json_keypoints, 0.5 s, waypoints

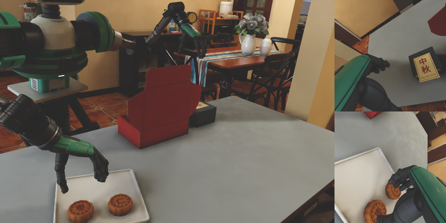R 609 -314 84, 19 -4 -98, 25 97 1, 68, tips 15 5 124, 21 89 126, 4 88 126, -12 89 122, -27 87 110. L 426 448 276, 0 0 -100, -100 0 0, 96, tips 15 12 123, 21 -106 124, 4 -106 125, -13 -107 122, -28 -104 102. Base. Camera 1079 -643 503, -53 76 -38, 80 59 6
{"right": {"points": [586.1, -309.4, 201.4, 597.7, -356.5, 83.1, 619.6, -271.1, 84.1], "thumb": [14.7, 5.3, 124.5], "index": [21.1, 88.7, 125.6], "middle": [4.0, 88.2, 125.5], "ring": [-12.4, 88.6, 121.8], "little": [-26.8, 86.7, 109.9]}, "left": {"points": [425.8, 447.9, 396.3, 367.8, 447.9, 276.3, 483.8, 447.9, 276.3], "thumb": [15.0, 12.0, 123.1], "index": [21.1, -105.6, 124.2], "middle": [4.0, -106.2, 125.3], "ring": [-12.6, -106.9, 121.5], "little": [-28.2, -104.4, 102.2]}, "base": [0.0, 0.0, 0.000]}

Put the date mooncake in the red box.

{"right": {"points": [608.1, -333.0, 197.5, 619.2, -380.9, 79.5, 641.8, -295.5, 80.0], "thumb": [14.7, 4.5, 124.5], "index": [21.2, 87.6, 125.5], "middle": [4.0, 88.4, 125.6], "ring": [-12.4, 88.2, 121.8], "little": [-27.6, 89.7, 108.9]}, "left": {"points": [425.7, 448.5, 396.3, 367.6, 448.4, 276.3, 483.6, 448.4, 276.3]}}
